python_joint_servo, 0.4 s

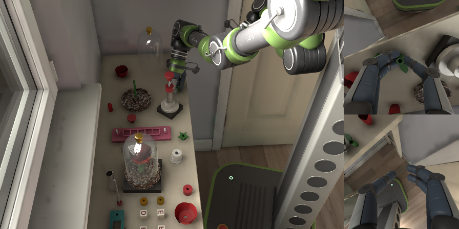R joints 67 -34 122 44 -105 36, 260 -336 831, 42 -13 -90, -30 -95 0, 22, tips 0 -20 145, 12 19 147, -12 19 147. L joints -54 35 37 -28 -101 -43, 425 -165 761, 1 0 -100, 16 99 0, 7, tips 0 12 145, 12 -12 147, -12 -12 147. Torso joints 668. Base. Camera 181 893 1795, 16 -65 -74, -97 -24 -1
right.servo_j([1.177, -0.587, 2.134, 0.773, -1.832, 0.629])
right.gripper.move(0.022)
right.move_thumb(0.000, -0.020, 0.145)
right.move_index(0.012, 0.019, 0.147)
right.move_middle(-0.012, 0.019, 0.147)
left.servo_j([-0.941, 0.618, 0.637, -0.487, -1.759, -0.754])
left.gripper.move(0.007)
left.move_thumb(0.000, 0.012, 0.145)
left.move_index(0.012, -0.012, 0.147)
left.move_middle(-0.012, -0.012, 0.147)
torso.move(0.668)
base.move(0.000, 0.000, 0.000)

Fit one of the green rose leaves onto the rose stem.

right.gripper.move(0.023)
left.servo_j([-0.941, 0.588, 0.729, -0.501, -1.806, -0.799])
left.gripper.move(0.000)
left.move_thumb(0.000, 0.003, 0.141)
left.move_index(0.012, -0.007, 0.144)
left.move_middle(-0.012, -0.006, 0.144)
